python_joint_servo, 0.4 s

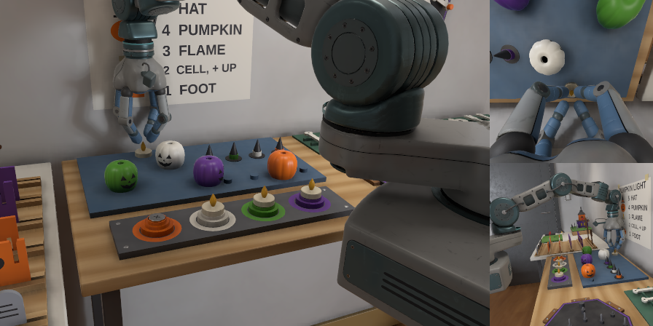R joints -37 37 63 49 0 68 -26, 722 96 60, 0 0 -100, 90 43 0, 20, tips 0 -19 158, 20 0 157, 0 20 158, -19 0 157. Torso joints 575. Camera -85 557 377, 67 -63 -38, -67 -74 4
arm.servo_j([-0.638, 0.645, 1.096, 0.852, -0.002, 1.194, -0.446])
arm.gripper.move(0.020)
arm.move_thumb(0.000, -0.019, 0.158)
arm.move_index(0.020, 0.000, 0.157)
arm.move_middle(0.000, 0.020, 0.158)
arm.move_ring(-0.019, 0.000, 0.157)
torso.move(0.575)

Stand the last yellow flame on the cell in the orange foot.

arm.servo_j([-0.635, 0.642, 1.130, 0.861, -0.003, 1.152, -0.445])
arm.move_ring(-0.020, 0.000, 0.157)
